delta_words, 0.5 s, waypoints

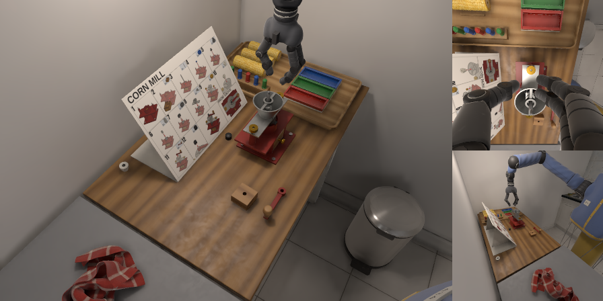R 157 646 837, 1 100 -1, 83 -2 -56, 31, tips 0 -27 177, 15 26 178, -15 26 178. Base. Camera 873, 0 77 64, 100 0 0

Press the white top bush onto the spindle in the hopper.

R left 160 up 81 near 65 tipaway 1 cw 15 open 1t500500500i500500500m500500500 B500500500
